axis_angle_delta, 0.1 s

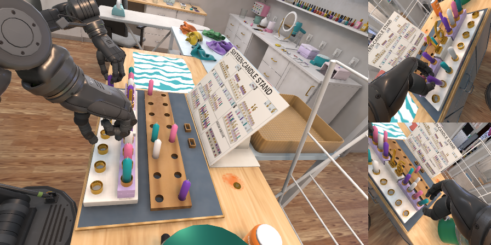R 449 -210 216, 0 0 -100, 91 42 0, 29, tips 15 25 124, 24 68 125, 6 69 125, -10 40 66, -22 39 60. L 420 160 132, 0 -1 -100, -82 57 -1, 13, tips 15 -34 123, 24 -61 125, 6 -62 124, -11 -43 56, -22 -41 51. Base. Camera 492 -510 508, 26 74 -62, 96 -17 20

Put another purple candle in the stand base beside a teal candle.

right position: 0.0 0.0 0.0; gripper: 2.9; thumb: -0.1 0.1 0.0; index: 0.0 0.0 0.0; middle: 0.0 -0.1 0.0; ring: 0.0 0.0 0.0; little: 0.0 0.0 0.0
left position: -0.1 0.1 -1.2; rotation: -1.00 0.06 0.00 1.0; gripper: 0.0; thumb: 0.1 -1.1 -0.3; index: -0.1 0.5 -0.1; middle: 0.0 0.5 -0.2; ring: 0.0 0.0 0.0; little: 0.0 0.0 0.0
base: 0.0 0.0 0.0
